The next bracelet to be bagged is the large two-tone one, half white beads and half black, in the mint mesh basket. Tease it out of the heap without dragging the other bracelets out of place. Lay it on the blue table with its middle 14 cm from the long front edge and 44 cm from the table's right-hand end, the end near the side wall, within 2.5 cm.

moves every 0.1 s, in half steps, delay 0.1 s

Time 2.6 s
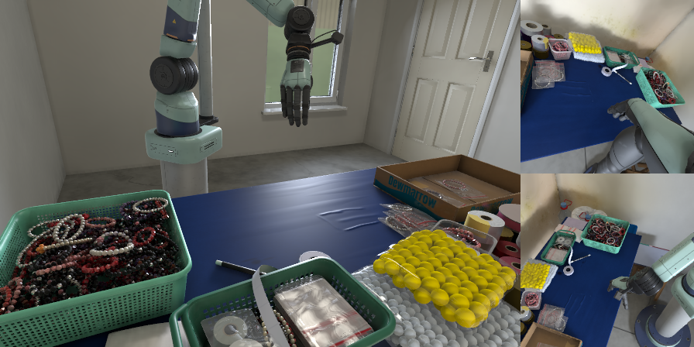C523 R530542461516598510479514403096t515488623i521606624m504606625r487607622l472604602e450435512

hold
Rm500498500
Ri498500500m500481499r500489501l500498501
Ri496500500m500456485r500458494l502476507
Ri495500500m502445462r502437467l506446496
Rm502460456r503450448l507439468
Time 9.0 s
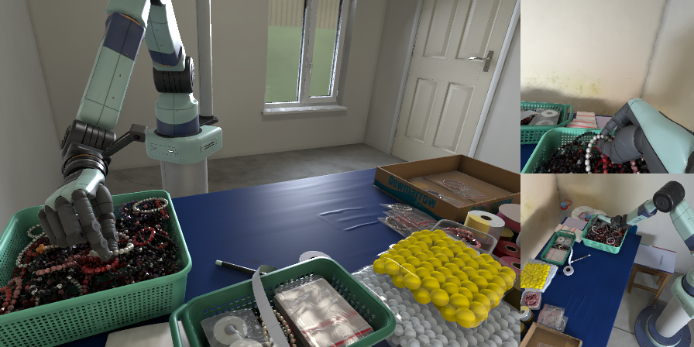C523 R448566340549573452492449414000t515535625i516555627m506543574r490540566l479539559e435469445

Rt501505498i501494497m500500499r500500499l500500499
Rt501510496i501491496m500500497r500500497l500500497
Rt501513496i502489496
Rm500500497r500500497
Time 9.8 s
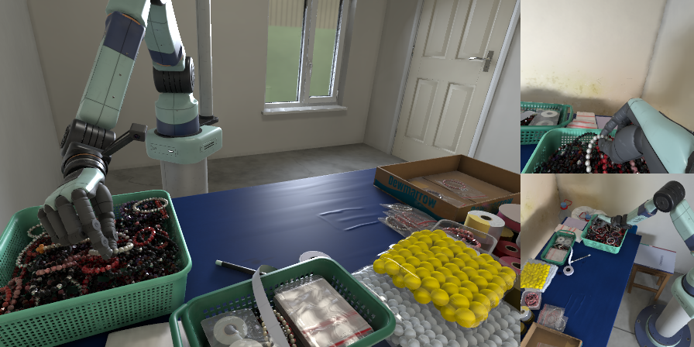C523 R447566341549573452492449414000t515537624i517554626m506544569r490540561l479540555e435469445

R498456508
R496446512m500500497r500501497l500500498
R497436514
R497434514502500501500
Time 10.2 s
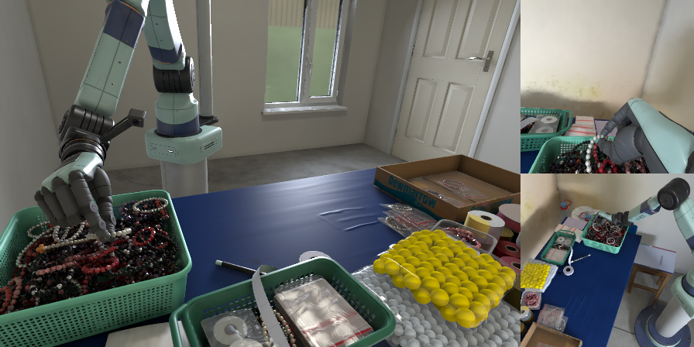C523 R447559342549573452492449414000t515537624i517554626m507544565r490541558l479540553e434465448

R496446512t502510497m500501498r499501499l500501499
hold
R499486502
hold
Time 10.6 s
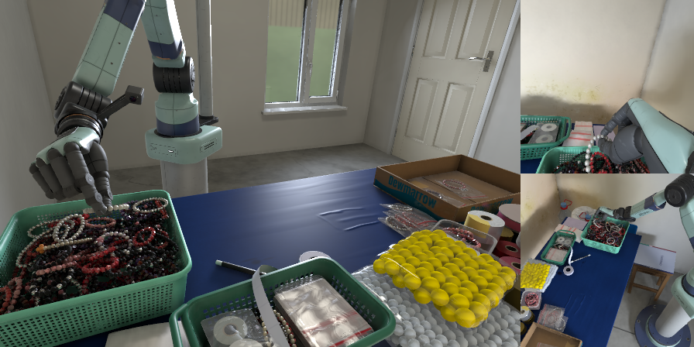C523 R446551344548574453492450414000t515536624i517554626m507545563r490542556l478541551e433459454

hold
hold
R516496520501500498500
R534494538502502496500
R558492565506502494500e528468540
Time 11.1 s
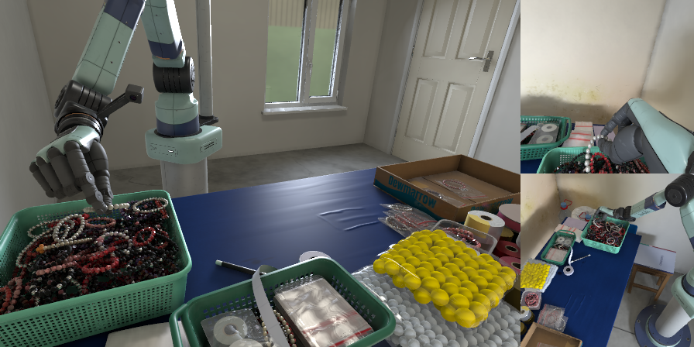C523 R447551344549574453492450414000t515536624i517553626m507545563r490542556l478542551e433458455

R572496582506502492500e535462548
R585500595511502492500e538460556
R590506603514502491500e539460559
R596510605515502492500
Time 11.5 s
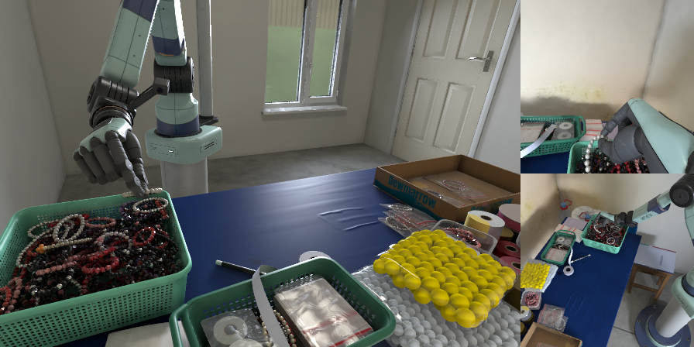C523 R457550356551573455489453412000t515536624i517553626m507545563r490542556l478542551e438452462

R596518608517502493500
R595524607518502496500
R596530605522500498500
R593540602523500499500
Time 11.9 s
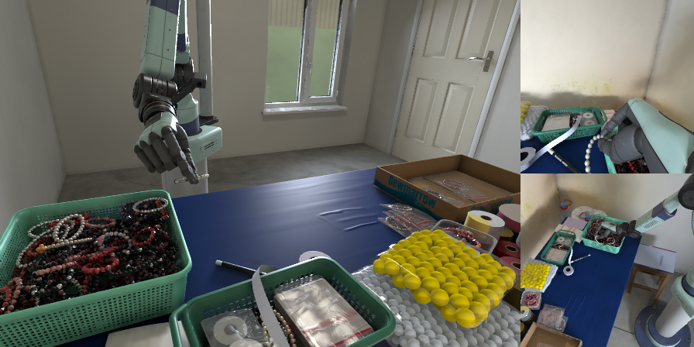C523 R473552373553575460486462409000t515536624i517553626m507545563r490542556l478542551e444447471

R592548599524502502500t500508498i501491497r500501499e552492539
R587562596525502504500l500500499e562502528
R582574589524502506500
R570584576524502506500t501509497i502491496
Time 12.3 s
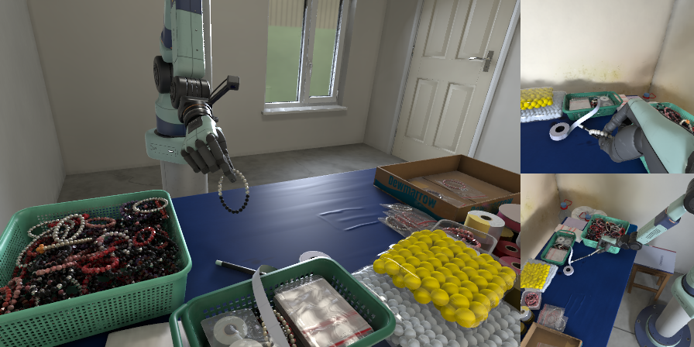C523 R488559390553579470485474405000t515539623i517550625m507545563r490543556l478542551e452445478

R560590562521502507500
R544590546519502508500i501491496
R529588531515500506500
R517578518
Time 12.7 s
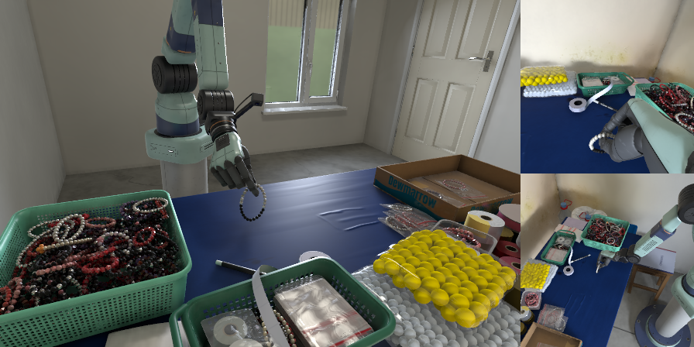C523 R498574402549584480485485402000t515540623i518549624m507545563r490543556l478542551e463449477

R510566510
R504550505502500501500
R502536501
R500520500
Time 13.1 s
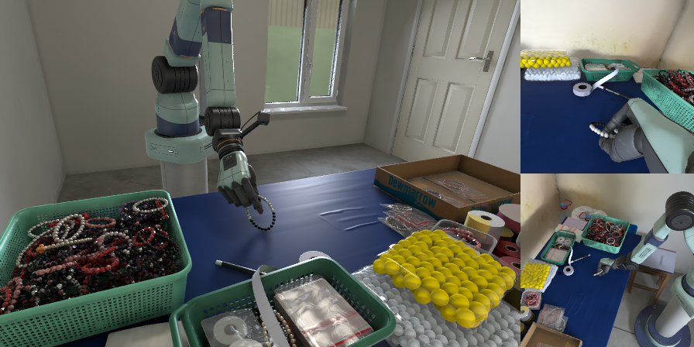C523 R501585404548586483485489402000t515539623i517549624m507545563r490543556l478542551e469456471

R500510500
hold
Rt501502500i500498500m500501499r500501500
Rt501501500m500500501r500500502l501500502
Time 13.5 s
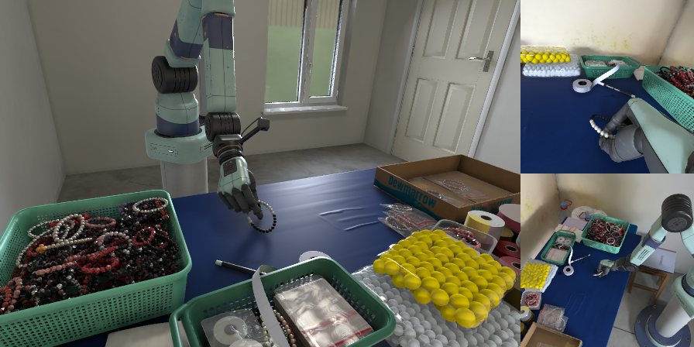C523 R501588404548586483485489402000t515539623i517549624m507545563r490543556l478542551e470458469

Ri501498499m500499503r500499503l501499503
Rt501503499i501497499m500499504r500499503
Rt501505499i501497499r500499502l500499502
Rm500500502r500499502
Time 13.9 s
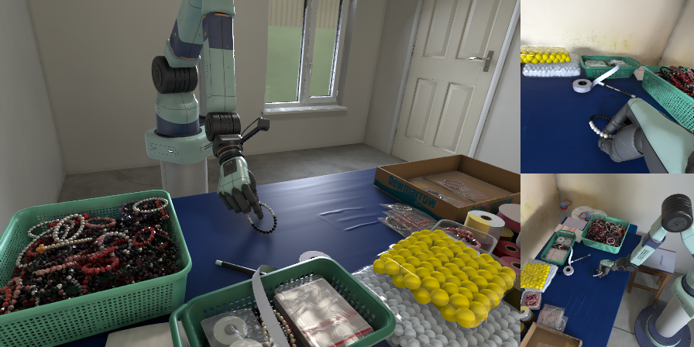C523 R501588404548586483485489402000t515538624i518549625m506544565r490542558l479541553e470458469

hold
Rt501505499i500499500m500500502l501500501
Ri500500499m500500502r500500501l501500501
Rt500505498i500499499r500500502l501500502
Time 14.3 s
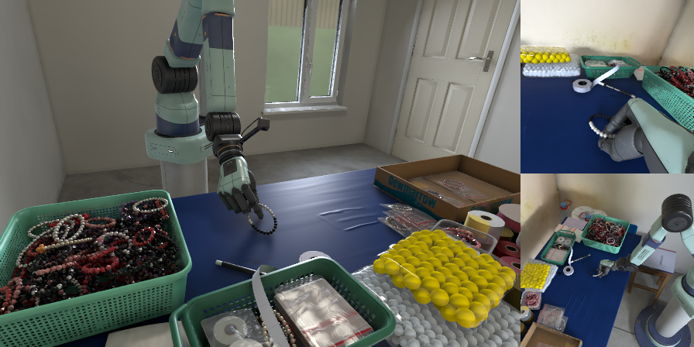C523 R501588404548586483485489402000t515538624i518549625m506544568r490541560l478540554e470458469

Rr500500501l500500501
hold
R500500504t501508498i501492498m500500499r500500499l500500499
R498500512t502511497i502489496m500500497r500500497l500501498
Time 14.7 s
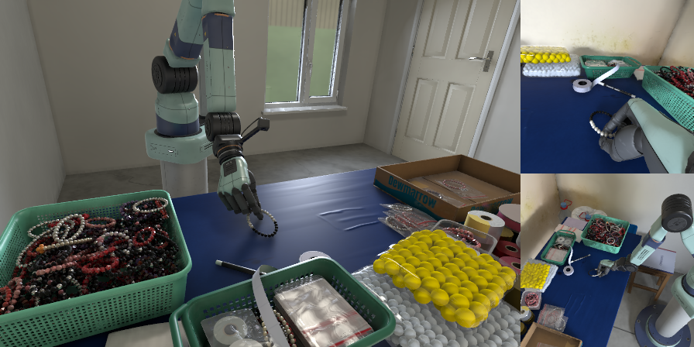C523 R501588404548586483485489402000t514540624i517551625m506544569r490541562l478540556e470458469

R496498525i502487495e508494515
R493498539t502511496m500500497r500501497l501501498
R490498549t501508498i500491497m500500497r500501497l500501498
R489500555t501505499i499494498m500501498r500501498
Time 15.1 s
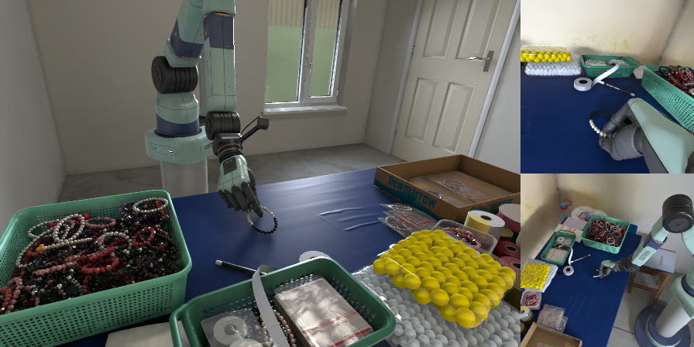C523 R500588408548586483485489402000t514540624i518550625m506544566r490541559l478541554e471457471

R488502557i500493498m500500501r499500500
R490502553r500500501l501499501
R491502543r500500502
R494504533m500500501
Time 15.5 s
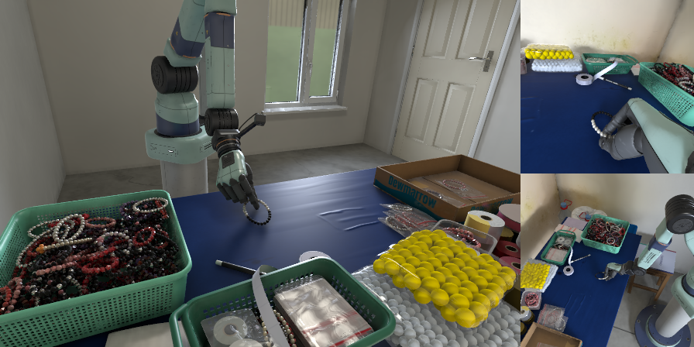C523 R498588416548586483485489402000t514539625i517550625m506544565r490542558l478542552e472456474

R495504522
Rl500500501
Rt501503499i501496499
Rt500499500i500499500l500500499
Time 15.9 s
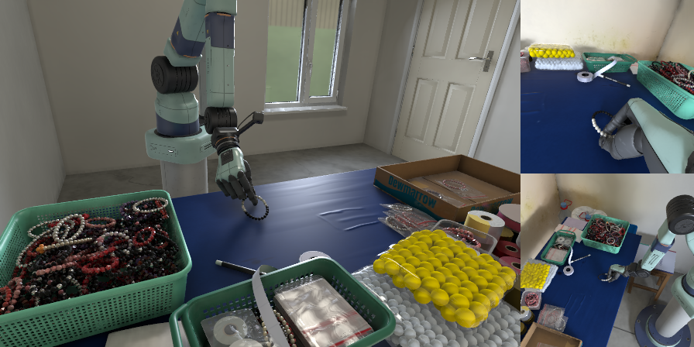C523 R497588421548586483485489402000t514540624i517550625m506544566r490542559l479541553e472455475

Rt500497500i500502500l500500499
Rt499495500i499503500
Rt500489500i499512499m500500502r500499501l500500502
Rt500487500i498516499m500499505r500500502
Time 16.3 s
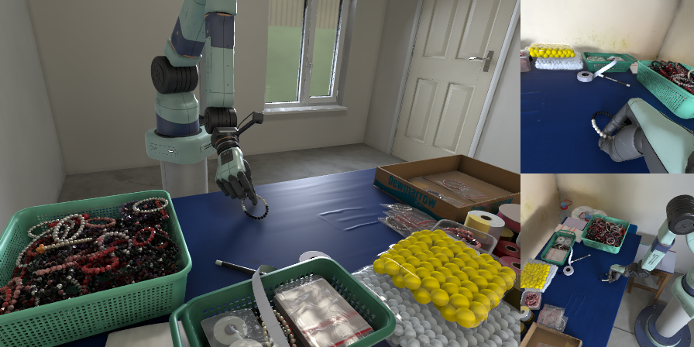C523 R497588421548586483485489402000t515538624i517551626m506544566r490542559l478541553e472455475

Rt500487500i499511499m500500505r500500502
Rt499490500i499505500m500500505r500500502l500500502
Rt499492501i500500501m500500502r500500502
Rm500500502r500500502
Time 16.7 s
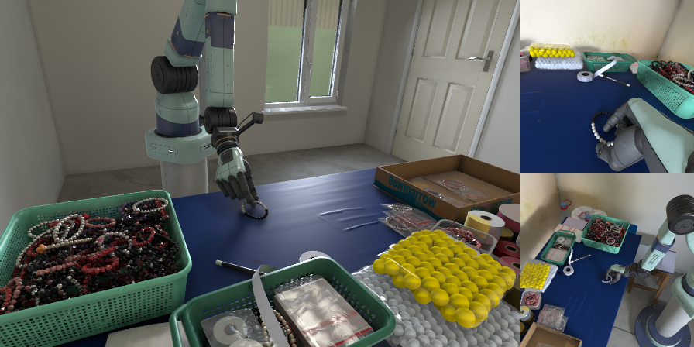C523 R497588421548586483485489402012t516527623i515565625m507544572r490542562l478541556e472455475

Rr500500502l500500502
Rt498497501r500500502
hold
Rt498498501r500499501
R502502501t497498501r500499501l501499501
R502490501t497499501
R502476501t497490501i500507500r500499501
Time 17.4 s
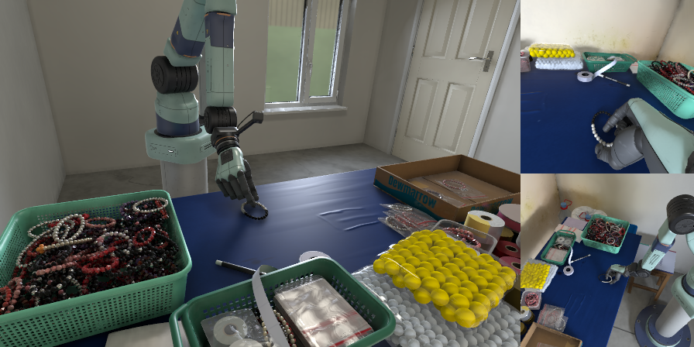C523 R497588421548586483485489402012t516527624i515564626m507544574r490541565l478540559e472455475

R500458500499500497500t498480500i500516500l500499501
R497440501497500494500t501488500
R496424503495500488500t502496499
R494414506492500482500
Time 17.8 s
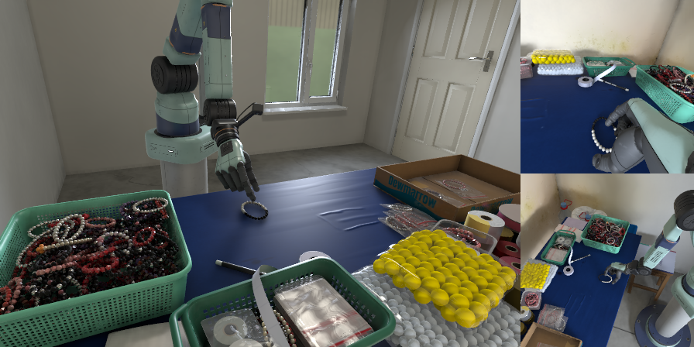C523 R497581421550585483485489402035t514511625i515579626m507544574r490540566l478539560e468451479

R494410508491500479500
R493414510491500479500t500501500e440456554
R492424507493500483500
R494438508494500486500
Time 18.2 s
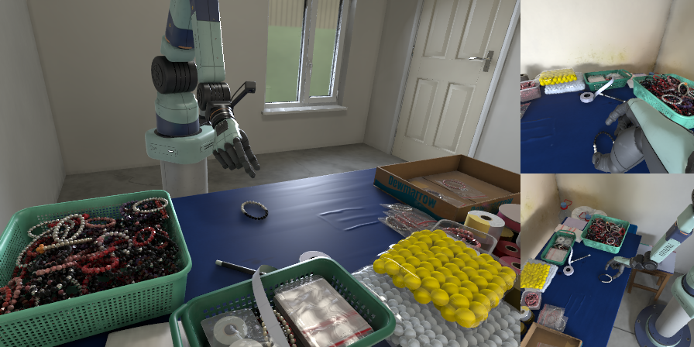C523 R497566422558578478483485402033t515514624i515580626m507544574r490540566l478539560e458443487

R494460506
R498480504498500495500
hold
hold
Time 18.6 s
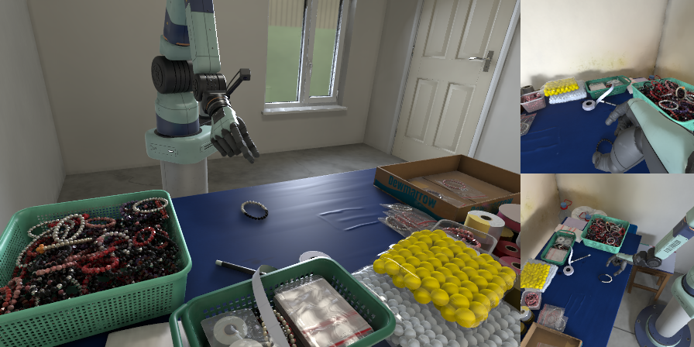C523 R496560423562575477483484403033t515514624i515580626m507544574r490540566l478539560e452439493

hold
R500500500
hold
hold
